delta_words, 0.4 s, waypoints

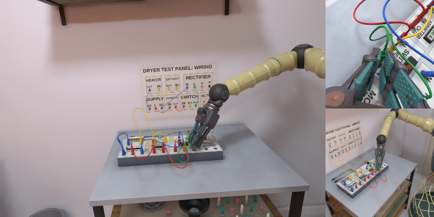R 115 416 818, -50 82 -28, -49 0 87, 10. Camera 499, -2 30 95, 100 6 0

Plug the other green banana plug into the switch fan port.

R down 5 near 1 close 4
